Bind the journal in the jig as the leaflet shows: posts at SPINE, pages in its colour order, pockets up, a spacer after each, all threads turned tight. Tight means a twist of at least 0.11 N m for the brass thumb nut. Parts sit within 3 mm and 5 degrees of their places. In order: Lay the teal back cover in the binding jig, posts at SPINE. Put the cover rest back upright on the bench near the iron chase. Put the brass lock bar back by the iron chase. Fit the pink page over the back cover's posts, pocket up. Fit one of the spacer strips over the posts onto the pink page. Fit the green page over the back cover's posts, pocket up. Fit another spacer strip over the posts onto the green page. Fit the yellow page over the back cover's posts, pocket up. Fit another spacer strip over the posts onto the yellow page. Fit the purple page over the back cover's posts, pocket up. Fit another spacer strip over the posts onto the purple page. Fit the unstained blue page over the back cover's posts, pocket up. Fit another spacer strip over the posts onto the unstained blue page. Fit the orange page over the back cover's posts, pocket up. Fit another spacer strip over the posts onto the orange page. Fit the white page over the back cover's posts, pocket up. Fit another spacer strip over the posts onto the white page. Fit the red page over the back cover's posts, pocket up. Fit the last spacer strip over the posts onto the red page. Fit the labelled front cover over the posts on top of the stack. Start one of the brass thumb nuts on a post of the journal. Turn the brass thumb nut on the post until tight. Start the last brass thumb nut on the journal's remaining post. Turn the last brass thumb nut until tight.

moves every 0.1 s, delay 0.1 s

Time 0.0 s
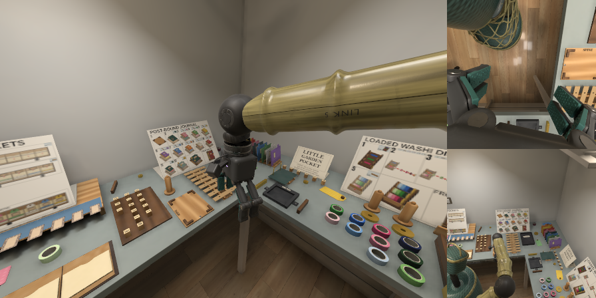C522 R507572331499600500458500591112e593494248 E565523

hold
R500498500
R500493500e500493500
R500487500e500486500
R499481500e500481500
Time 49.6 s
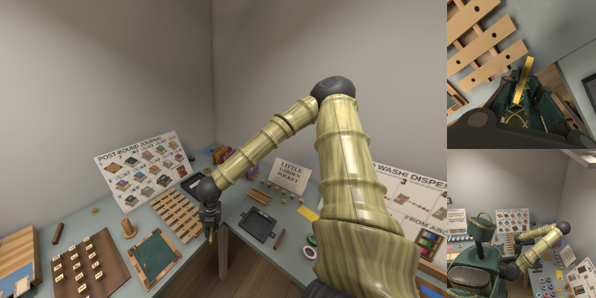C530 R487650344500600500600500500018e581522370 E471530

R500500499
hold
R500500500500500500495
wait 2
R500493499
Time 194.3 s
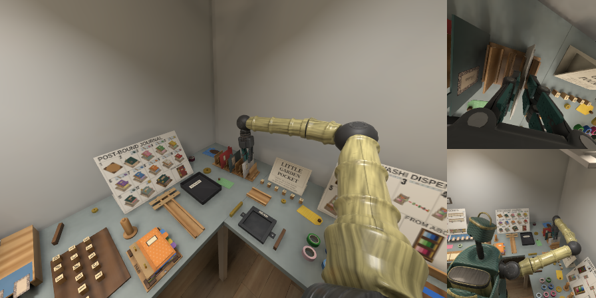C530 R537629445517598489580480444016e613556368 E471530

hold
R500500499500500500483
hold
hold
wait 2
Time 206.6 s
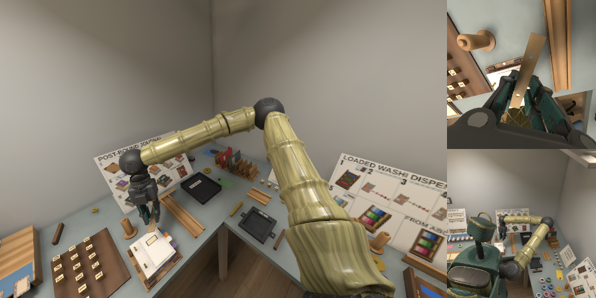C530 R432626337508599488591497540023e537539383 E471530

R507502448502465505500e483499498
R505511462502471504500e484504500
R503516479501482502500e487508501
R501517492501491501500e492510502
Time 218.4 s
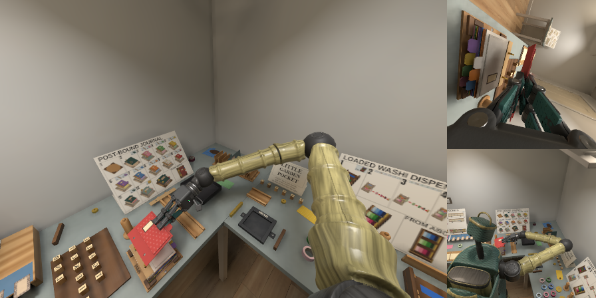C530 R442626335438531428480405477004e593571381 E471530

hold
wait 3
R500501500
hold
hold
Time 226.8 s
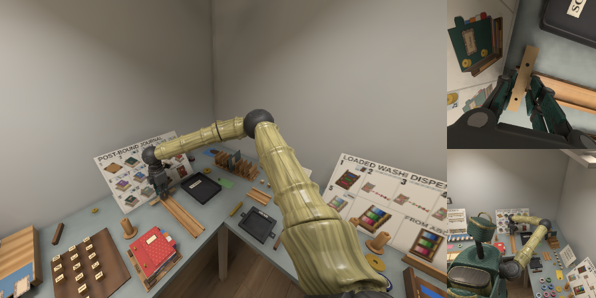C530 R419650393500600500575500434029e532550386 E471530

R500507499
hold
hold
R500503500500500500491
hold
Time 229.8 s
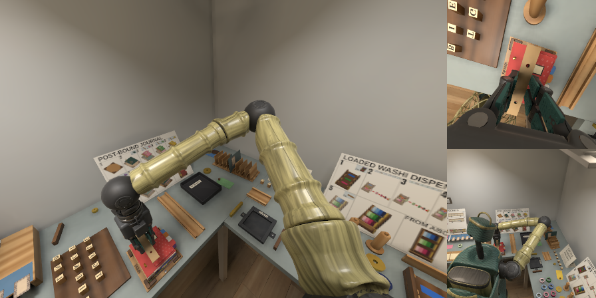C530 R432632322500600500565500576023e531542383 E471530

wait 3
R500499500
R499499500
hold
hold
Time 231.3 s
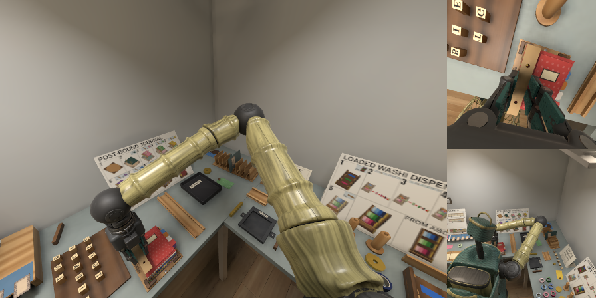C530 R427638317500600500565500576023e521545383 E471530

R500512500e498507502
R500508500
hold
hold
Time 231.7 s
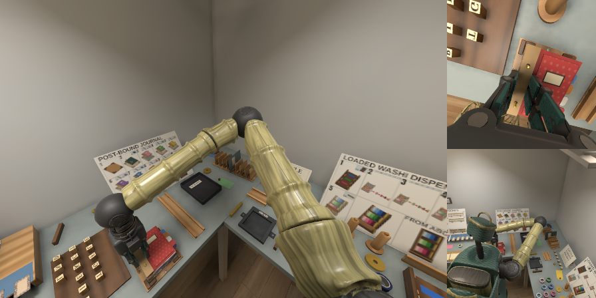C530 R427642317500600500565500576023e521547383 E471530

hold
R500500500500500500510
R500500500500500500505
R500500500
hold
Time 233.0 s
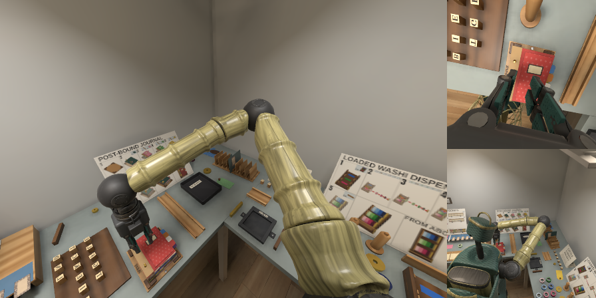C530 R434627327499600500575500566028e540540384 E471530

R532488557499514500500e561504500
R532491557499514499500e555504497
R533493557499514499500e552506495
R534493558499514498500e548507494
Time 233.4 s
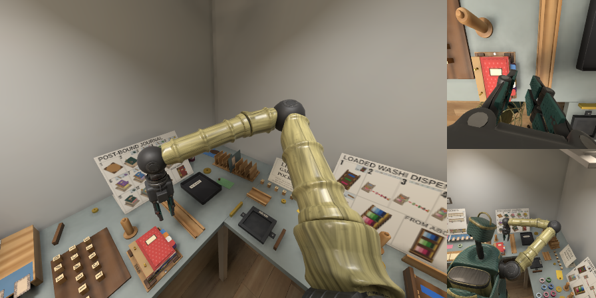C530 R447621352499600498588502548028e565542382 E471530

R534493558499514498500e542507493
R533493558500514498500e538507493
R533493558500514498500e533505492
R533493559500513497500e528506493
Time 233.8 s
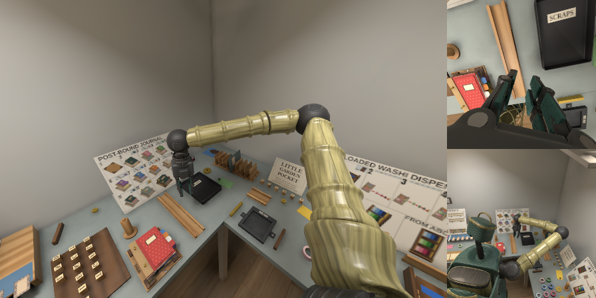C530 R462618377500600496596501529028e583545379 E471530

R532493558500513497500e522506494
R532492558500514496500e518502494
R533491558500515496500e514501495
R533491558500515496500e511501496
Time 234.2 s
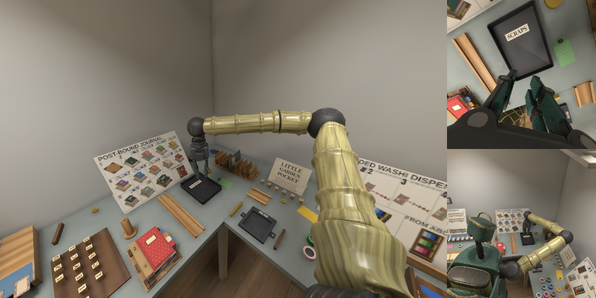C530 R476615402503600494600497509028e592547377 E471530

R533492557500514496500e505500498
R533491558501515495500e501499499
R533490558501516495500e497498501
R533491557501516494500e493497502
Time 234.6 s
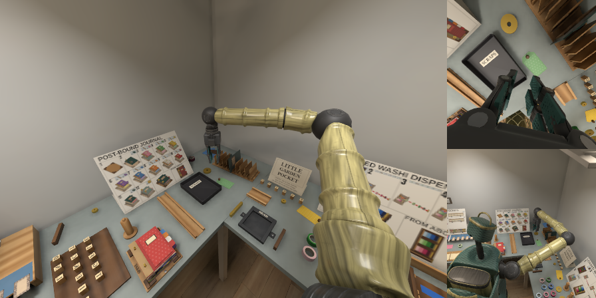C530 R490611426507599492599492486028e593547376 E471530

R533492557501517494500e489498504
R534495557501518493500e485499505
R534499554502519493500e482500507
R529508543502518493500e484504507
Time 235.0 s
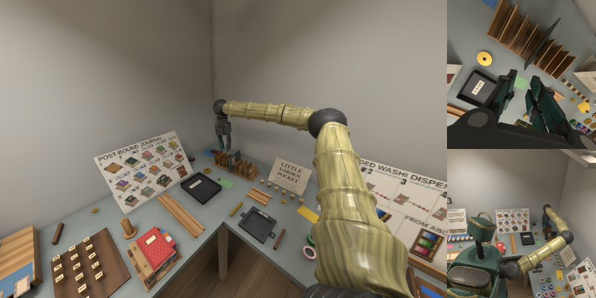C530 R505608451513599489591484461028e588547378 E471530

R523517530502516494500
R514521515502510496500
R506518504502504498500
R501511499501501499500
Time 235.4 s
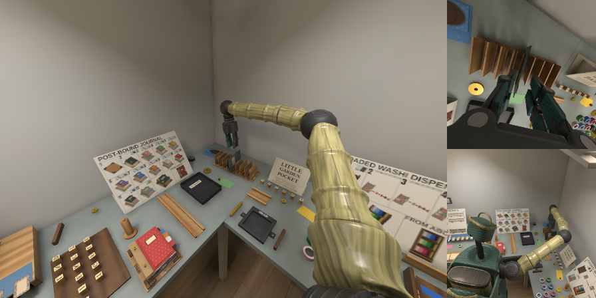C530 R514615462517598487580479444028e585550379 E471530

hold
hold
hold
hold
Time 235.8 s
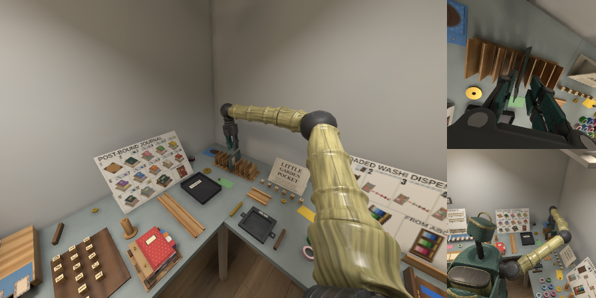C530 R514617462517598488580479444028e585550380 E471530

hold
R499499499
hold
hold
R500499499
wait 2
R500505499500500500488
R501513498
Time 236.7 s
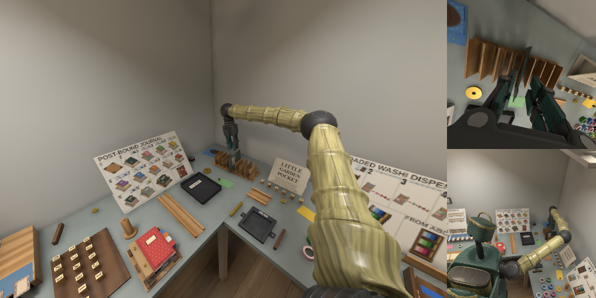C530 R514617462517598488580479444027e585550380 E471530

R503522497
R505527497e506513501
R504524497e505511501
R503517497e503509502
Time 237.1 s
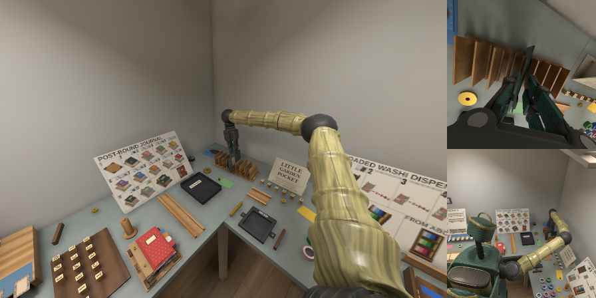C530 R516628460518598487580478444016e587554380 E471530

R500507498
hold
hold
hold
R500499500500500499483
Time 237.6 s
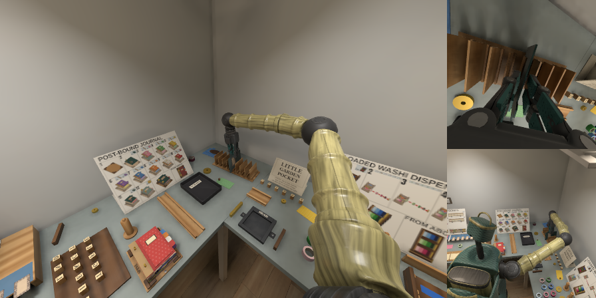C530 R516630460517598488580479444016e588555380 E471530

hold
hold
hold
hold
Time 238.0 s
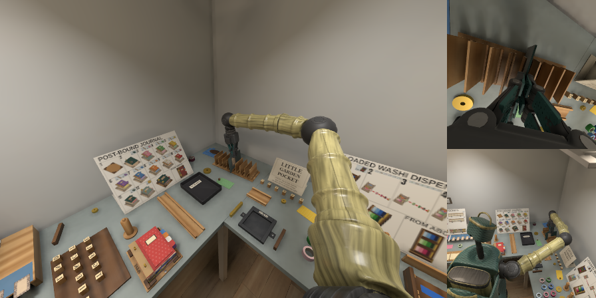C530 R516630460518598488580478444002e587555380 E471530

R500499499500500500500
hold
hold
hold
R498491500
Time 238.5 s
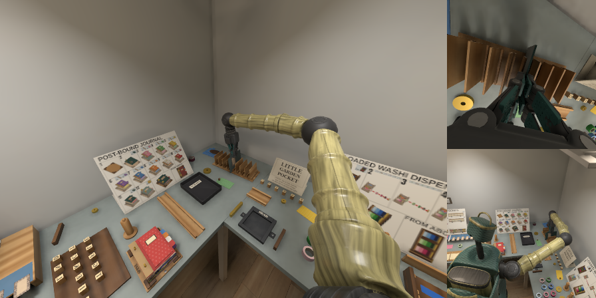C530 R517630460518598488580479444002e588555380 E471530

R496480501
R493463503
R490450504500501500500e488483500
R486450500498504500500e485484501
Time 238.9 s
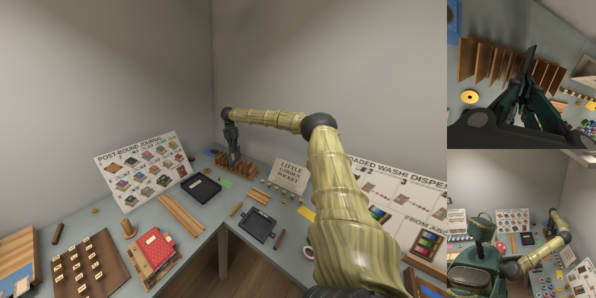C530 R515619461518598488580479444002e586552380 E471530

R484459491495508499500e484486501
R476475473494514499500e490488500
R469488456493518499500e498494499
R466496444491519499500e503497498
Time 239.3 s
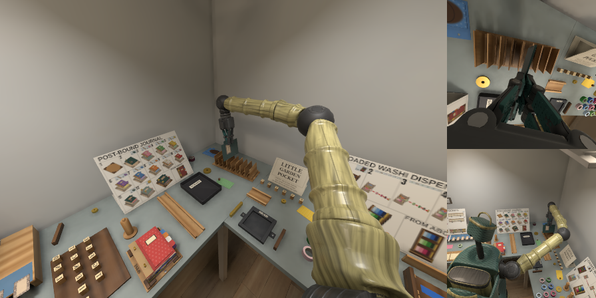C530 R504604451515596477568473431002e581545379 E471530

R465502439490520500500e507500498
R466506438490519501500e509502498
R466507437489519502500e510504498
R466507437488518502500e509505498
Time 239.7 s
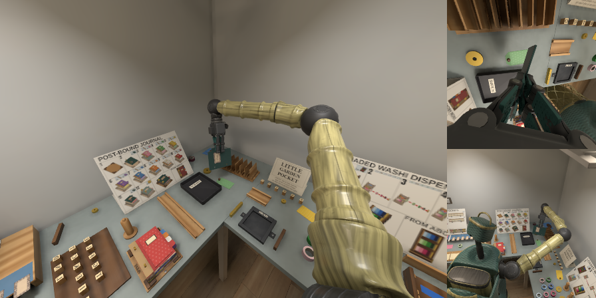C530 R490606425507592462546463419002e585545378 E471530

R466506437487518502500e508505499
R467506437486518502500e509507499
R468506438486518502500e509508499
R467506437485518502500e509509499
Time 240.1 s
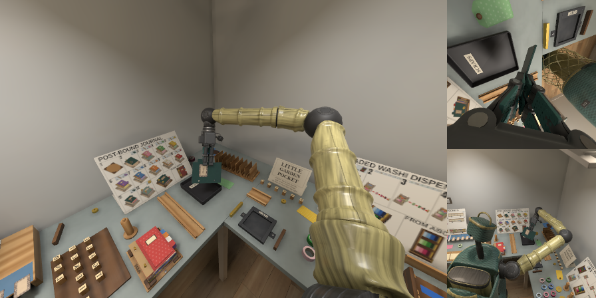C530 R476608399493584446526449418002e588547378 E471530

R466505436484518502500e508510500
R466504436483519502500e509511500
R468504437482519503500e508512500
R468505437481520503500e509515500
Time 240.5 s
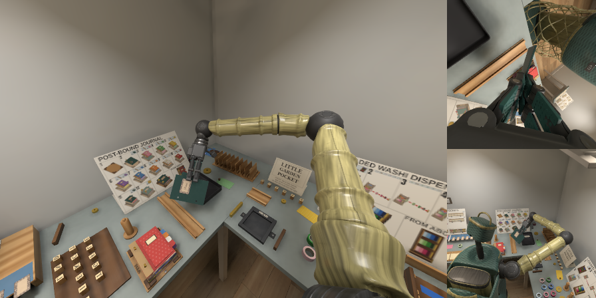C530 R461610371475569432506431428002e590550378 E471530

R468505438479520502500e508517501
R468507439477521501500e507520502
R469512440476522501500e506526503
R474521450477522500500e506534504
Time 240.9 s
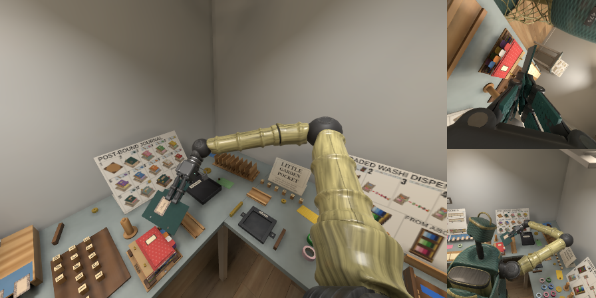C530 R448613345453546425488412454002e592558379 E471530

R481529463479520500500
R490529479486514500500
R497523493494506500500
R500513499
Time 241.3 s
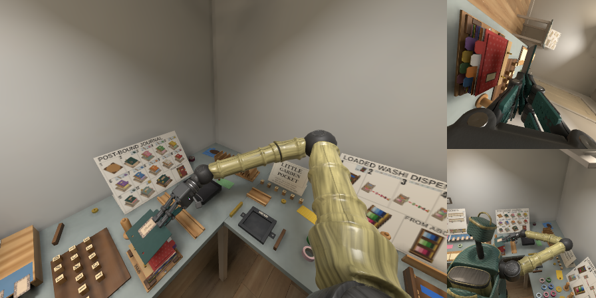C530 R442625335439531427480405476002e593570380 E471530

R500505499500501500500
hold
hold
R498508498499500500500
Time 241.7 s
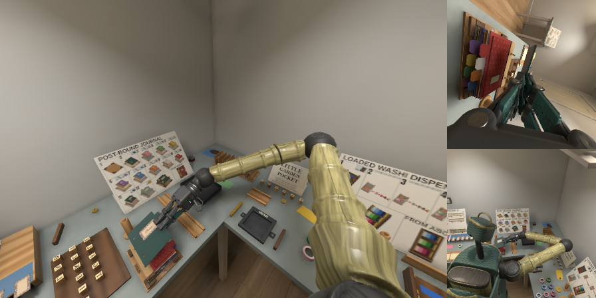C530 R443626335438531428480405476002e593571381 E471530

R497517496499499500500
R498520496499499500500
R499519498
R500516499
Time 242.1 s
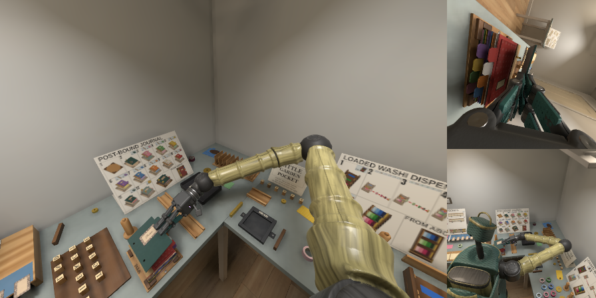C530 R442634333439530427480405478002e590575382 E471530

R500512499
R500508499
hold
R500502500
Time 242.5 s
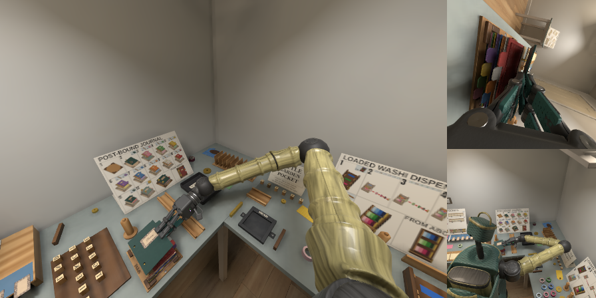C530 R442637333438529427481404479002e590578382 E471530

hold
hold
R501500501500500499523
hold
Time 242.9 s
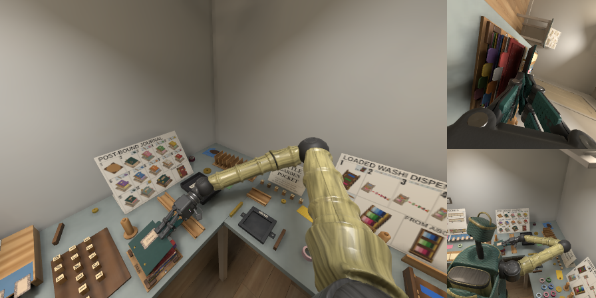C530 R442637333439530427480405478002e590578382 E471530

hold
hold
R500499500
R503500504
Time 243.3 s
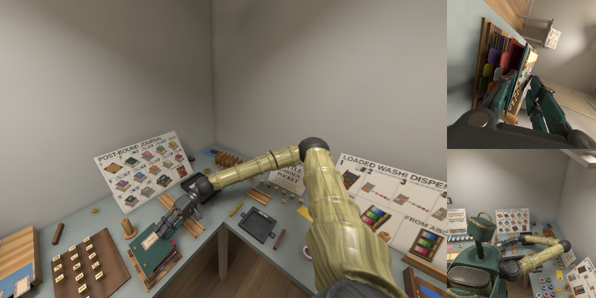C530 R442637333439530427479405478029e590577382 E471530

R508500510
R513500516
R516498519
R517492519
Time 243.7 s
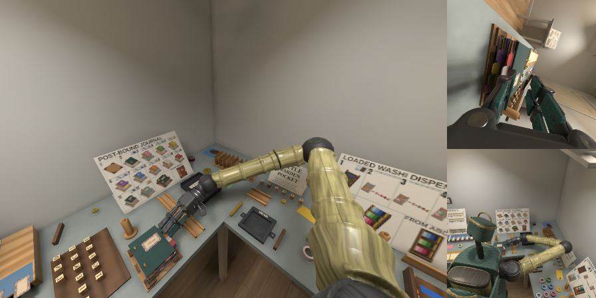C530 R447637340439530427479405478029e595576380 E471530

R516485518e520497491
R509482511e513496494
R503484505500500500500e506493497
R499490500e502495499
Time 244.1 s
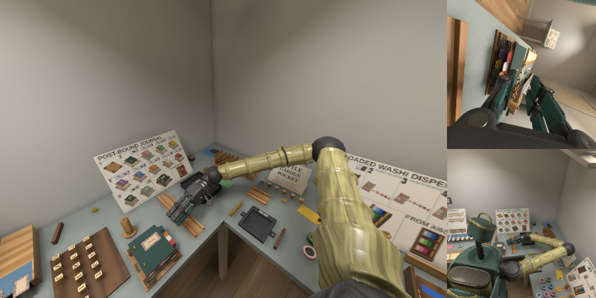C530 R452630345439530427480405478029e601574377 E471530

hold
hold
hold
B500500501
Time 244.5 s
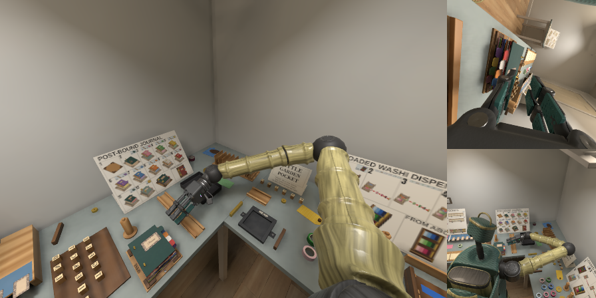C530 R452629345439530427480405478029e601573377 E471530

B500500511
R500500500 B500500529
R498500500 B500500545
B500500551
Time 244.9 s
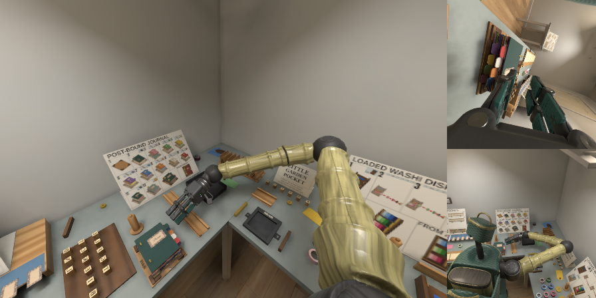C530 R452629345439530427480405478029e601573377 E471530

R498500499 B500500546
B500500533
B500500515
R502499500
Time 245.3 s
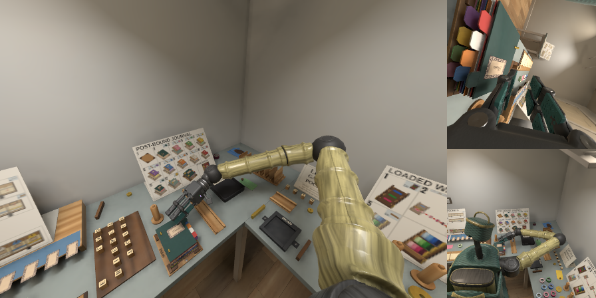C530 R451629345439530427479405478029e601573377 E471530

hold
hold
hold
R492500502505498501500
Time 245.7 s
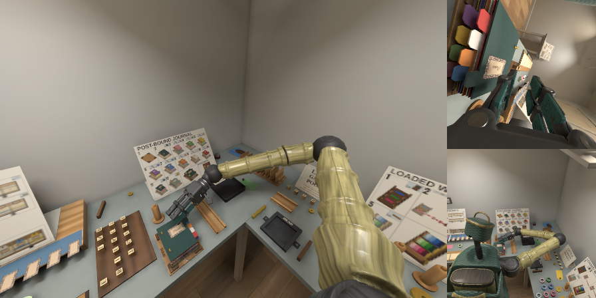C530 R452629345439530427480405478029e601573377 E471530

R482499505512495502500
R465495504522489502500
R452491501531484502500e435458518
R446488499534480501500e426454515
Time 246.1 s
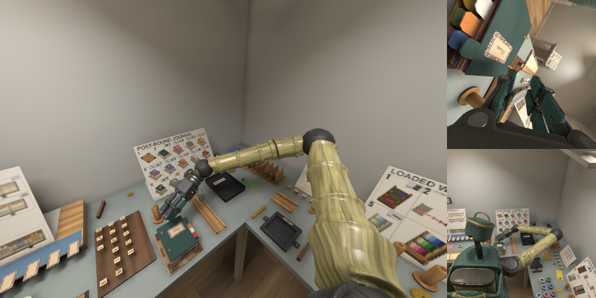C530 R438628347448549430489415448029e583563383 E471530

R448487498533477501500e422453509
R450487499532476500500e422453502
R449487501530474500500e419455496
R448488502528473499500
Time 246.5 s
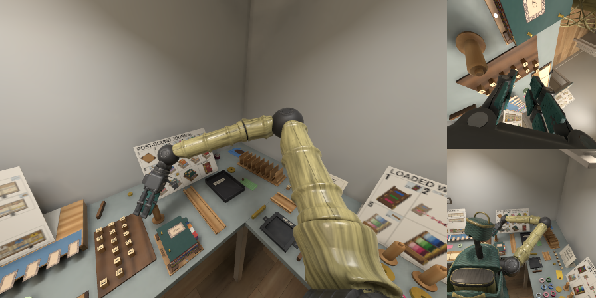C530 R417622347471578445516447416029e549544385 E471530

R446489508527471499500
R444490515527469499500
R444493524526469498500e422483478
R445498535524470498500
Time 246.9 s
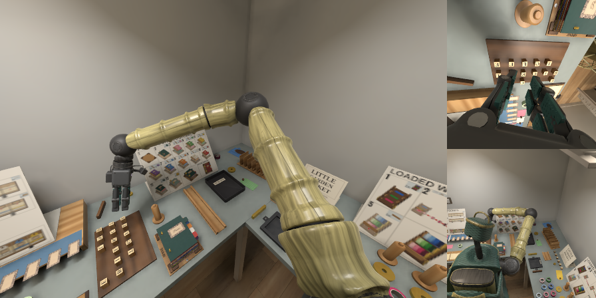C530 R393618354492595470554479418029e515533377 E471530

R451504545519473498500
R459510553515478499500e451512486
R468517559512483500500e463522493
R476523561510487501500e473526497
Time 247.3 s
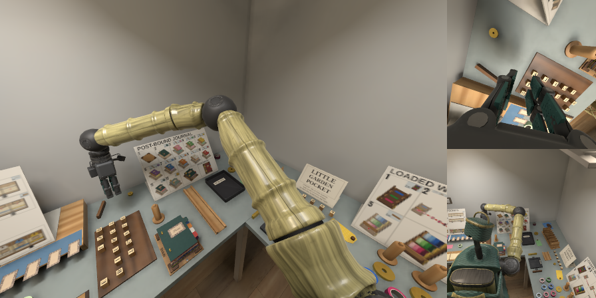C530 R375622375500600491579494439029e492538371 E471530

R484529558508490501500e480529500
R491535550506492501500
R496535536504494501500
R500529519503497501500
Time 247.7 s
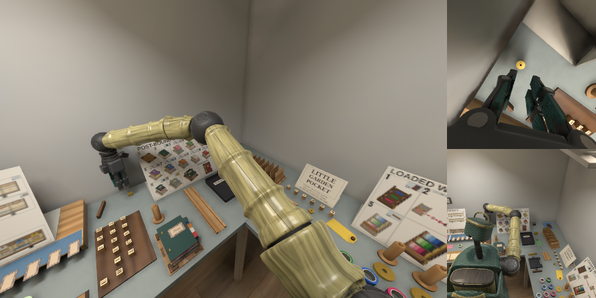C530 R370635395500600498586499449029e484550371 E471530

R501518506502499500500
R501508501
hold
hold
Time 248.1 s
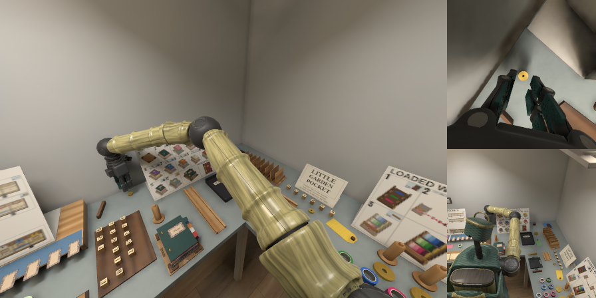C530 R370640397500600500587500450029e484552371 E471530

hold
hold
hold
R501501499
hold
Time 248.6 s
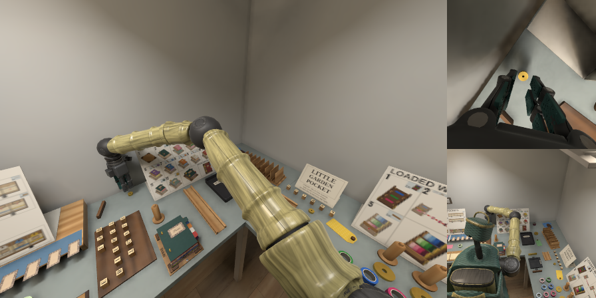C530 R370640397500600500586500450029e484552371 E471530

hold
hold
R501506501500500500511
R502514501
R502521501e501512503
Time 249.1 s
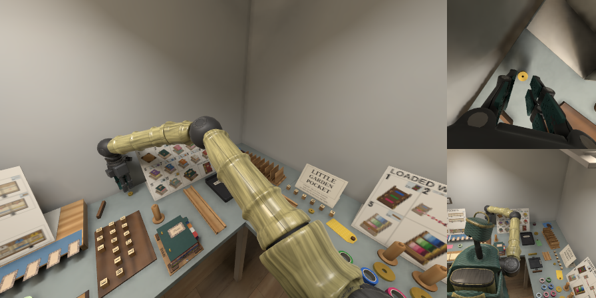C530 R370642397500600500586500450039e484553372 E471530

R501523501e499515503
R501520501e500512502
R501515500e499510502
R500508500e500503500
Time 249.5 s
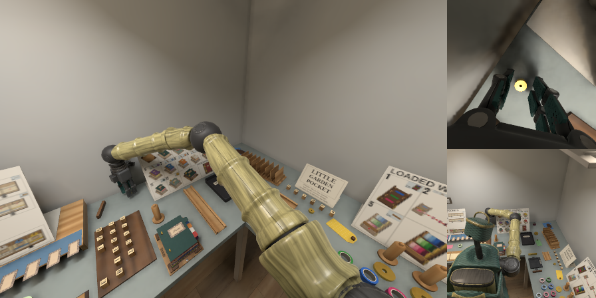C530 R371651398500600500586500450040e484559372 E471530

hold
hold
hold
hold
